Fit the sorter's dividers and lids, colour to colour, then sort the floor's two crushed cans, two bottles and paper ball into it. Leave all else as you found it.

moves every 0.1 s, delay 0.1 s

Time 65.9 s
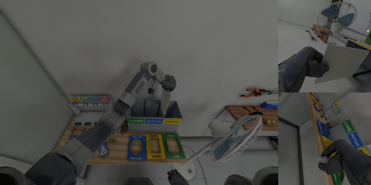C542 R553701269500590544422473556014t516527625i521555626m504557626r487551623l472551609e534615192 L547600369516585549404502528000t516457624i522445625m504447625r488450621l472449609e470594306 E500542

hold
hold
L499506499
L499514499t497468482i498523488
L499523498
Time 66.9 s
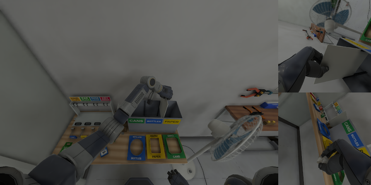C542 R553701269500590544422473556014t516527625i521555626m504557626r487551623l472551609e534615192 L547621369516585549404502528000t516457624i522445625m504447625r488450621l472449609e468603301 E500542

L499542498
L499542499
L499539499
L499535498
L499528498
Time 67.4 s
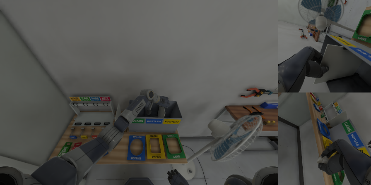C542 R553701269500590544422473556014t516527625i521555626m504557626r487551623l472551609e534615192 L547645369516586549404502527000t516457624i522445625m504447625r488450621l472449609e467611296 E500542

L499523499t496468483
L499517499
L499513499
L499510498
L499507498
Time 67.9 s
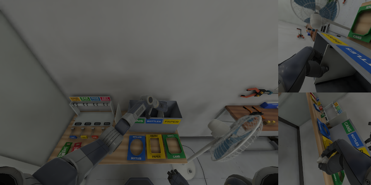C542 R553701269500590544422473556014t516527625i521555626m504557626r487551623l472551609e534615192 L547656369516586549404502527000t516458624i522445625m504448625r488450621l472449609e467613294 E500542

L499504499
L499501499
hold
hold
L499499499500500500500
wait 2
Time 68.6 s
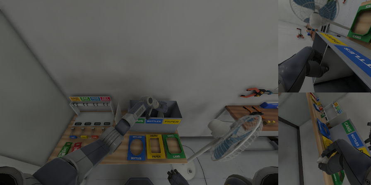C542 R553701269500590544422473556014t516527625i521555626m504557626r487551623l472551609e534615192 L547657369516585549404502527000t516458624i522445625m504448625r488450621l472449609e468613293 E500542

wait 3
Lt495468482i497524488
hold
Lt497477489i498517492m501507496r500502499
L499500499t498493497i499505498m500502499r500501500
L499501499t500501500i500499500m500499500r500499500l500499500
Lt500502500i501498500m500498500r500498500l500497500
Lt500503500i501497500m500497500r500496500l500496500
Lt500505500i500496500m500496500r500494500l500494500
